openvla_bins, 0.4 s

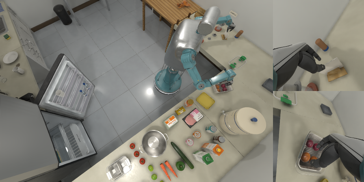R 961 -84 1298, -14 33 93, 97 24 6, 49, tips 15 15 124, 21 79 125, 4 79 125. L 1253 -813 1588, 19 33 92, -97 20 13, 10, tips 15 -29 125, 15 -64 126, 6 -44 74. Base. Camera 1974, -6 -36 -93

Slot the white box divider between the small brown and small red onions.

128 128 128 128 128 128 130 128 128 128 128 128 128 128 128 128 126 136 141 128 129 130 26 128 128 128 128 128 128 128 128 128 128 128 128
